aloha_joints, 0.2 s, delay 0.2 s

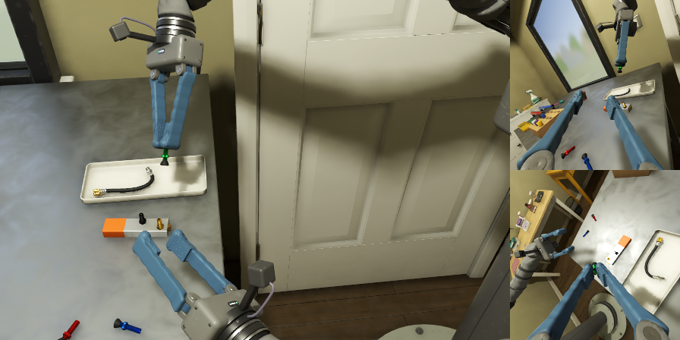R joints 118 -2 124 94 59 109 -129, 585 -396 159, 44 54 -72, 28 -84 -46, 6. L joints 54 -8 -41 40 -72 59 -148, 671 -234 124, 15 -99 7, -78 -16 -60, 47. Camera 791 199 671, -39 -62 -68, -85 53 0
[0.934, -0.134, -0.710, 0.704, -1.250, 1.030, -2.583, 0.38, 2.057, -0.036, 2.159, 1.636, 1.035, 1.895, -2.247, 0.05]

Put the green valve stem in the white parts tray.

[0.926, -0.087, -0.710, 0.740, -1.247, 1.056, -2.576, 0.40, 1.950, 0.182, 2.219, 1.574, 1.026, 1.836, -2.501, 0.00]
